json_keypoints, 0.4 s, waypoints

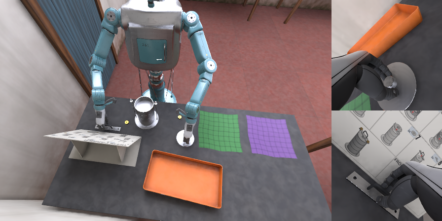R 617 -266 44, 0 0 -100, 100 -3 0, 19, tips 16 27 124, 21 61 126, 4 61 125. L 653 264 25, 0 0 -100, -100 2 0, 31, tips 15 -21 125, 21 -66 126, 4 -66 125. Base. Camera 1022 147 965, -51 -2 -86, -7 100 2
{"right": {"points": [617.2, -266.1, 164.0, 597.7, -265.3, 44.0, 636.7, -266.6, 44.0], "thumb": [15.6, 27.3, 124.3], "index": [21.0, 61.2, 125.6], "middle": [4.3, 61.5, 125.5]}, "left": {"points": [652.7, 264.2, 145.0, 627.4, 264.7, 25.0, 678.2, 263.8, 25.1], "thumb": [15.2, -20.6, 125.0], "index": [21.0, -66.5, 125.5], "middle": [4.4, -66.4, 125.2]}, "base": [0.0, 0.0, 0.000]}

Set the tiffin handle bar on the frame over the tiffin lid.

{"right": {"points": [617.5, -266.0, 164.0, 605.4, -265.5, 44.0, 629.6, -266.3, 44.0], "thumb": [15.0, 33.8, 124.3], "index": [21.0, 51.4, 125.7], "middle": [4.3, 52.3, 125.6]}, "left": {"points": [652.7, 264.2, 143.7, 638.9, 264.5, 23.7, 667.2, 264.0, 23.8], "thumb": [15.2, -30.9, 124.8], "index": [21.1, -64.4, 125.7], "middle": [4.3, -64.8, 125.5]}, "base": [-0.1, -0.1, 0.000]}
